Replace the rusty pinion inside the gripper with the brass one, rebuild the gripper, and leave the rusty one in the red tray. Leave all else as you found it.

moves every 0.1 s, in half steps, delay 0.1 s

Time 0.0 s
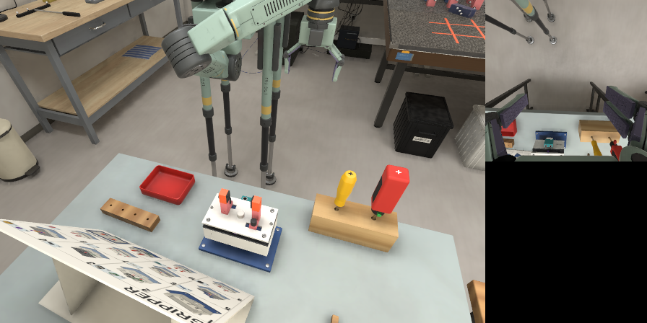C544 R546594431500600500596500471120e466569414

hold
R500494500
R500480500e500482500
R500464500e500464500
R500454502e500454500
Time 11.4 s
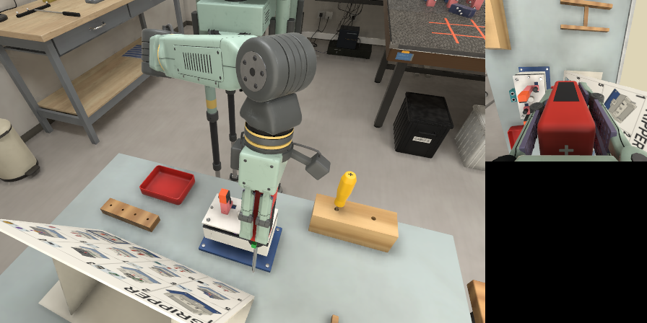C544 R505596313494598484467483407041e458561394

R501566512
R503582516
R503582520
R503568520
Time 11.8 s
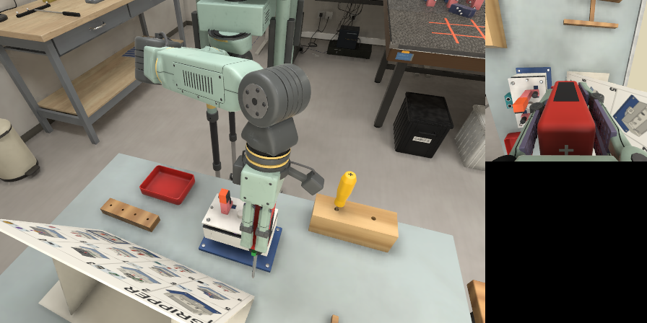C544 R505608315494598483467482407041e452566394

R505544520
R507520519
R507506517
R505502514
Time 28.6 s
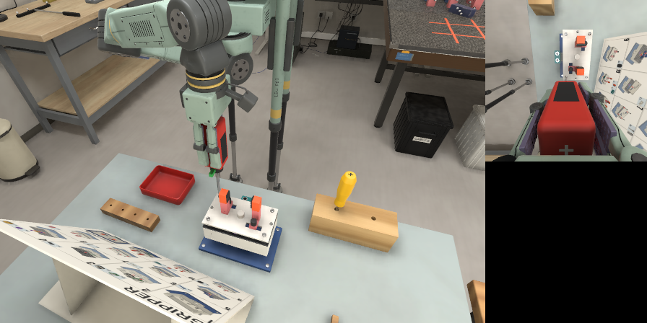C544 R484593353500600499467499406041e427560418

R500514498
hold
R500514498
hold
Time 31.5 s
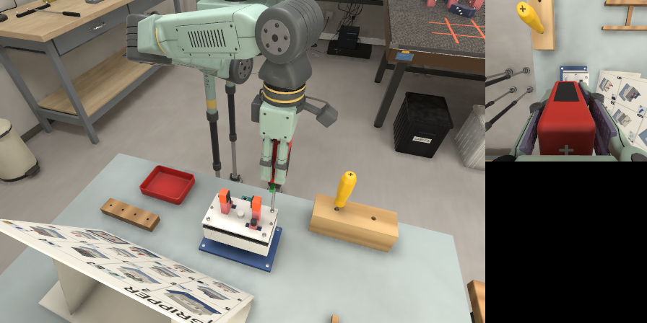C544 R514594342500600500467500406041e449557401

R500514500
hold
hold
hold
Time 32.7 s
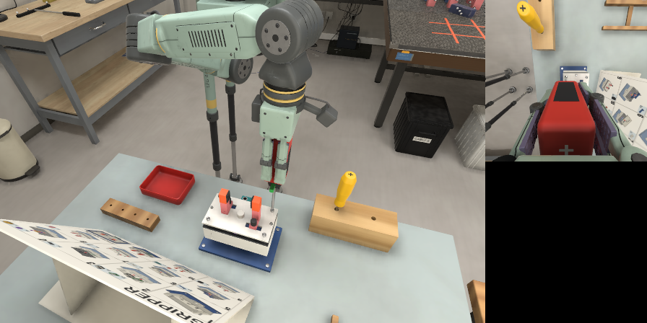C544 R514594343500600499467499406041e449557401

hold
hold
hold
hold
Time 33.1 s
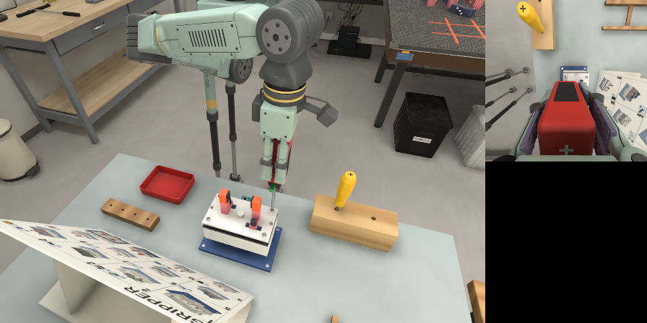C544 R514594343500600499467499406041e449557401

hold
hold
R500514498
hold
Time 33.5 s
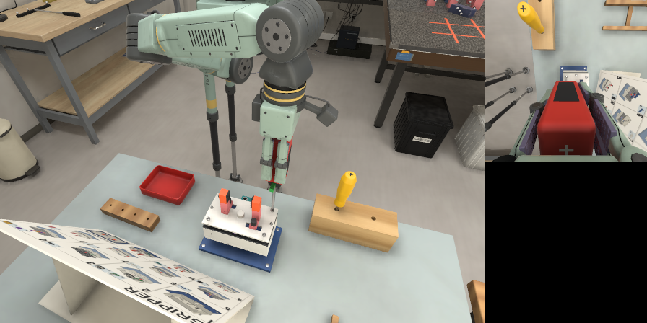C544 R514593343500600499467499406041e449557401

hold
R498514498
hold
hold
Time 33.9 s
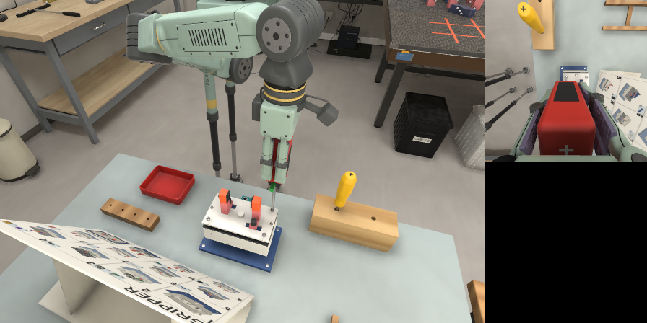C544 R514593343500600499467499406041e449557401

R500514498
hold
hold
hold
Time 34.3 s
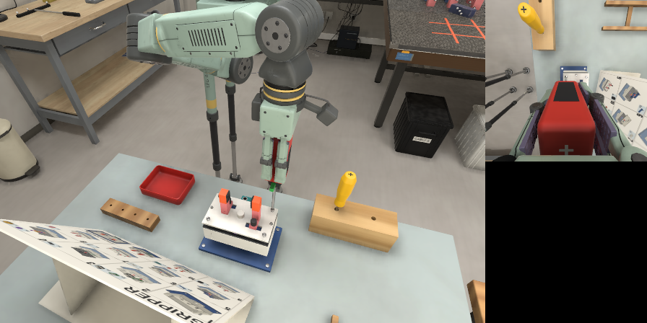C544 R514593343500600499467499406041e449557401

hold
hold
hold
hold
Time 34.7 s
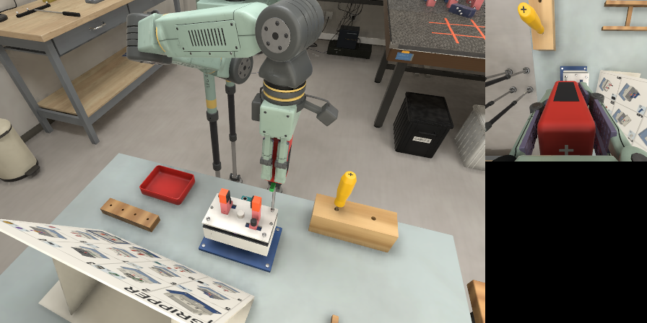C544 R514593343500600499467499406041e449557401

hold
hold
hold
hold
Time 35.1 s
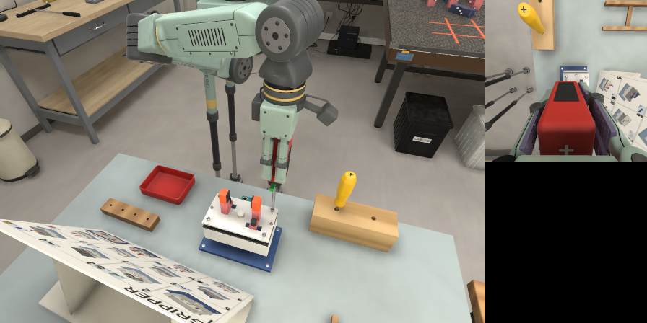C544 R514593343500600499467499406041e449557401

hold
R500500498
R500488498
R506480500
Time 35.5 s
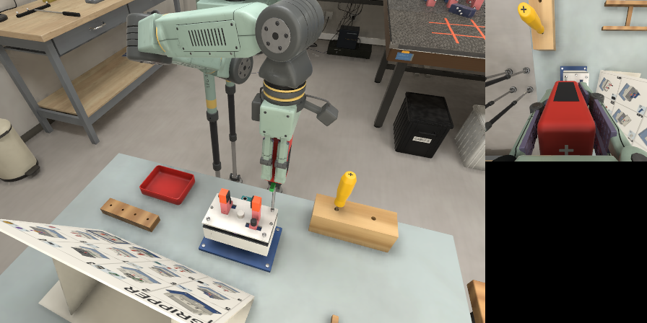C544 R514593343500600500467500406041e450557401

R516478501
R538482497
R561486490
R585486484
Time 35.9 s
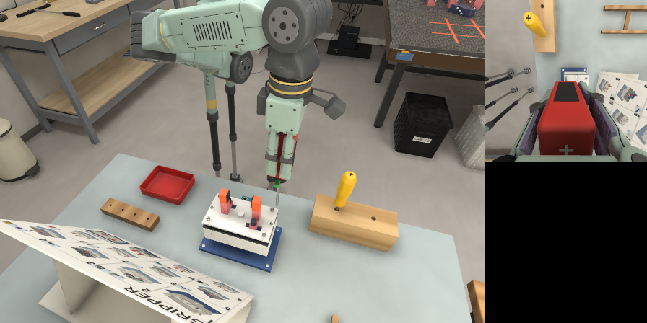C544 R516590342500600500467500406041e453555400

R596490478
R604492477
R604496477
R604498481
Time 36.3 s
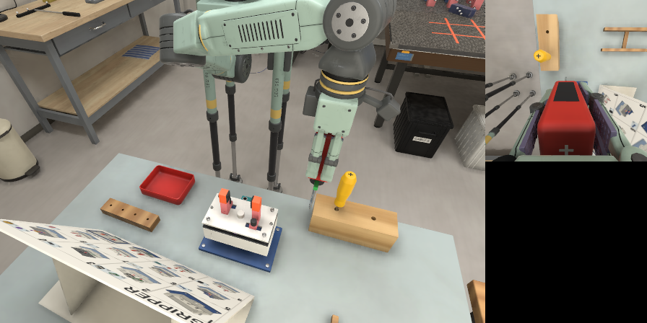C544 R537588338500600500467500406041e471555393

R603504487
R600512499
R595522513
R582534526
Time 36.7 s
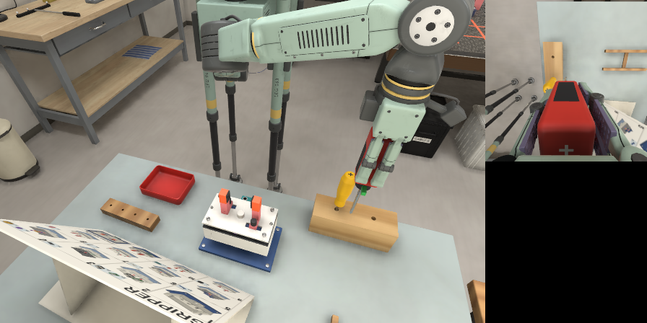C544 R558589336500600501467500406041e492557390

R568540531
R550534527
R531520518
R513508509
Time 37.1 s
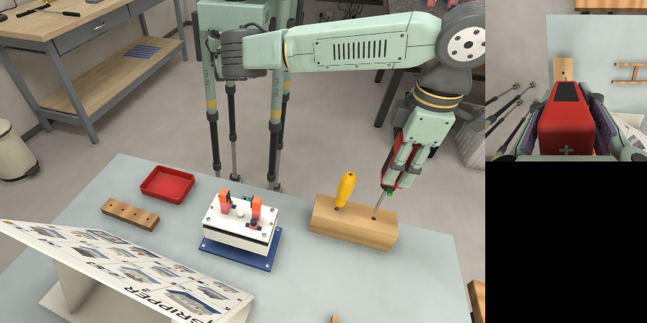C544 R573596341500600500467499406041e500560389

R504502504
hold
hold
hold
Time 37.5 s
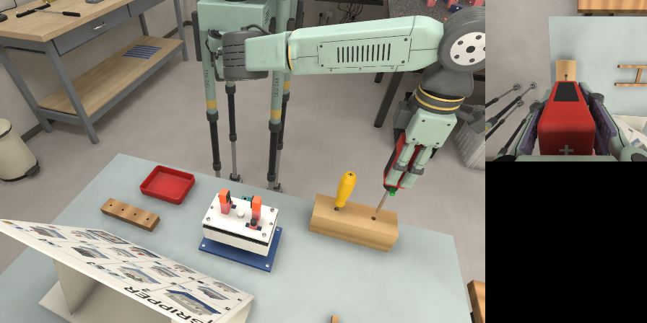C544 R574598342500600500467500406041e500561388

R500498500
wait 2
R500508500
R500520500
R500530500
R500536500
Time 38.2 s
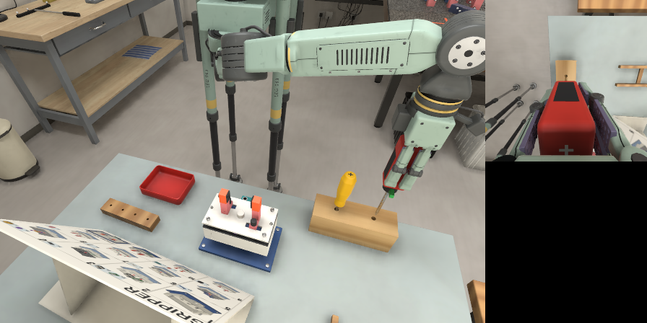C544 R574599342500600500467500406041e500562388

R500548500
R498560500
R498564500
R500556502
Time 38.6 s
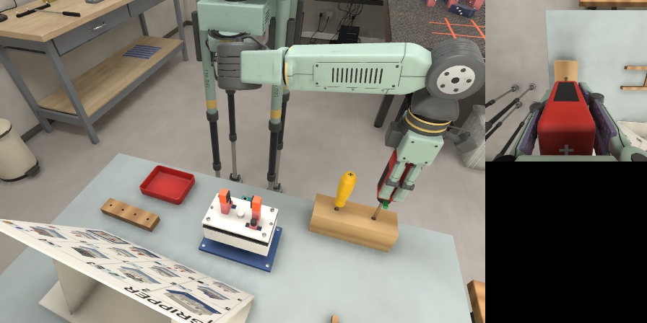C544 R574610342500600500467500406041e497566386

R500536500
R500516500
R500504500
hold
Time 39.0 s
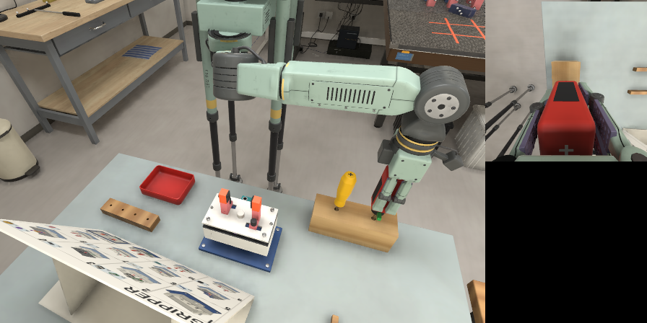C544 R574619342500600500467500406041e495569384

hold
R500502500500498500512
hold
R500500500500500500500
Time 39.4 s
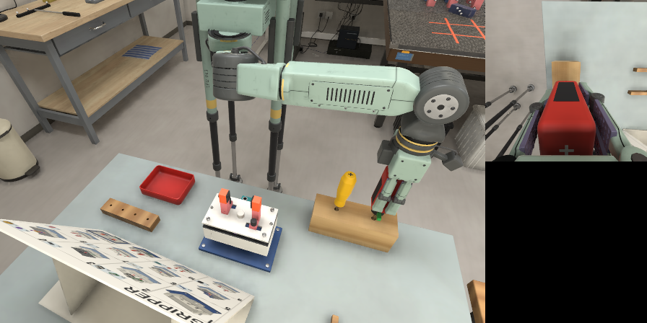C544 R574619342500600500468500405045e495569384

R500500500
hold
hold
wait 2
R500486500500500500516
